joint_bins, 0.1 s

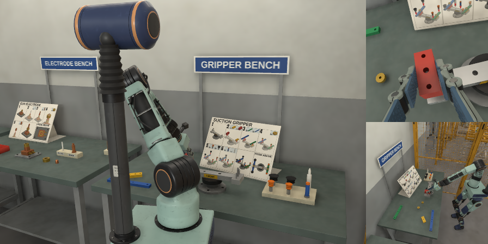R joints -54 40 -47 114 147 3 73, 651 87 1012, 70 -15 -70, -23 -97 -2, 31. Torso joints 403. Base. Camera -858 -205 1581, 95 19 -25, 19 -98 -3

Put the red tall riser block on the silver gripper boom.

127 131 127 128 129 131 129 38 128 128 128 128
